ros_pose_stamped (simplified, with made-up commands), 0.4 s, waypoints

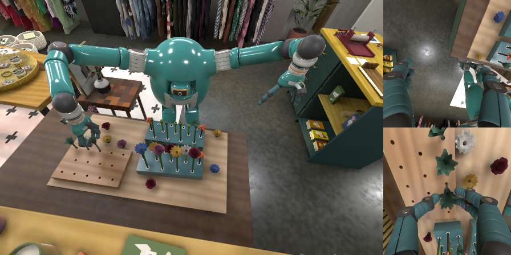R 463 -414 137, 0 0 -100, -97 23 0, 28, tips 0 -23 145, 12 22 146, -12 23 146. L 426 395 324, 0 0 -100, 0 -100 0, 126, tips 0 75 145, 12 -74 147, -12 -74 147. Base. Camera 933 -30 823, -61 8 -79, 7 100 5
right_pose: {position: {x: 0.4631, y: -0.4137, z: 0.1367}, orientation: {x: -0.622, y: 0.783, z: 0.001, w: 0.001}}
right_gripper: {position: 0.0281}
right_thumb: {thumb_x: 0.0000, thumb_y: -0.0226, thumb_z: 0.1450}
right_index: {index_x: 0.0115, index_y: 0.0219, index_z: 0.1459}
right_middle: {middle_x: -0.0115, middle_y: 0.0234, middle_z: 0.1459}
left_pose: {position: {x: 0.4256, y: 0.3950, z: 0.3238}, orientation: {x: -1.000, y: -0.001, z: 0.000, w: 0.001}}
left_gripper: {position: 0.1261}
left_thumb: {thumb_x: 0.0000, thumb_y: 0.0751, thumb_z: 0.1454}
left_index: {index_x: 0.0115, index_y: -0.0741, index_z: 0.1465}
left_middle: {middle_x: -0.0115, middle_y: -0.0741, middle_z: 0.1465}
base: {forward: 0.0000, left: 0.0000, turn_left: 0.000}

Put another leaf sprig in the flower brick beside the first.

right_pose: {position: {x: 0.4226, y: -0.2932, z: 0.2149}, orientation: {x: -0.621, y: 0.784, z: 0.003, w: 0.000}}
right_gripper: {position: 0.0133}
right_thumb: {thumb_x: 0.0000, thumb_y: -0.0153, thumb_z: 0.1429}
right_index: {index_x: 0.0115, index_y: 0.0168, index_z: 0.1449}
right_middle: {middle_x: -0.0115, middle_y: 0.0185, middle_z: 0.1450}
left_pose: {position: {x: 0.4258, y: 0.3949, z: 0.3238}, orientation: {x: -1.000, y: -0.001, z: 0.000, w: 0.001}}
base: {forward: 0.0000, left: -0.0001, turn_left: 0.000}
